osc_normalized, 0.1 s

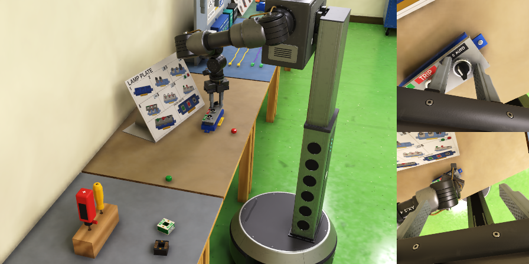R 452 -51 502, 0 0 -100, -14 -99 0, 110. L 381 33 64, 0 0 -100, -69 -73 0, 37. Base. Camera -379 1968 1166, 35 -78 -52, -92 -40 0

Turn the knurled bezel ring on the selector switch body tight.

[0.000, 0.000, 0.000, 0.000, 0.000, 0.000, -1.00, 0.000, 0.000, 0.000, 0.000, -0.001, 0.036, 0.96, 0.000, 0.000, 0.000]
